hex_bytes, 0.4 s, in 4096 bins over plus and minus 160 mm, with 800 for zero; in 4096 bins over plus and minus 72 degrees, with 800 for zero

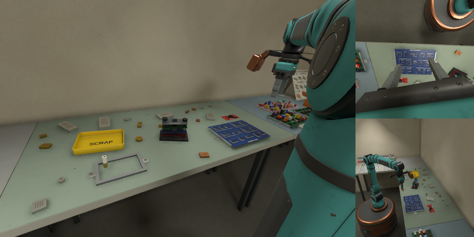R 432 163 647, 0 100 0, -74 0 -68, 70. Base. Camera 436, 4 44 90, 100 -8 0

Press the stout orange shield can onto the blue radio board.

58AD04BD48037F55ABAA0800800800
